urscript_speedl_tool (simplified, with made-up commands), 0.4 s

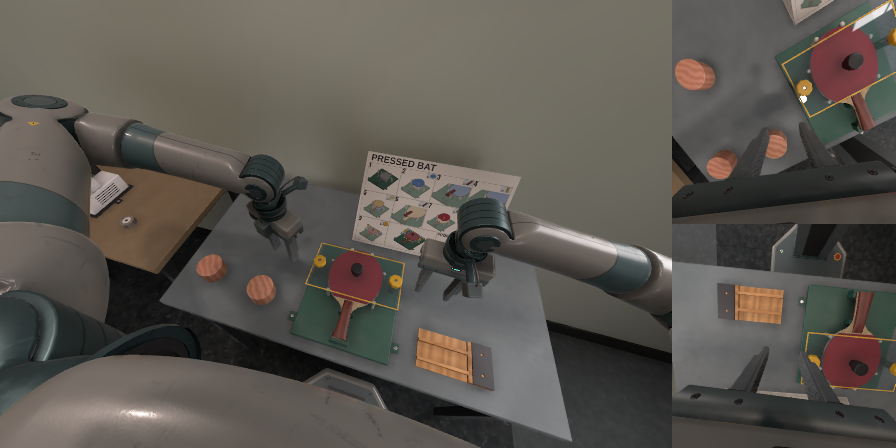R 236 570 237, 0 100 -1, -94 0 34, 55. L -139 570 350, 0 100 0, 80 0 -60, 55. Base. Camera 1565, 0 79 61, 100 0 0

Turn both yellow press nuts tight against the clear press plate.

halt
